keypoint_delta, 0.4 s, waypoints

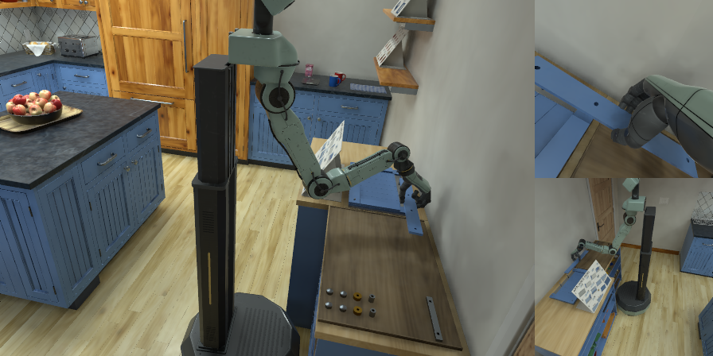R 661 801 1321, -4 99 10, 98 6 -21, 44, tips 20 23 149, 31 86 150, 9 85 150, -13 52 67. Base. Camera 912, 3 48 88, 100 -6 0

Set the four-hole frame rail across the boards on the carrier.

R529499643521502496493497504t501535490i499486497m499478492r500500500 B500500500
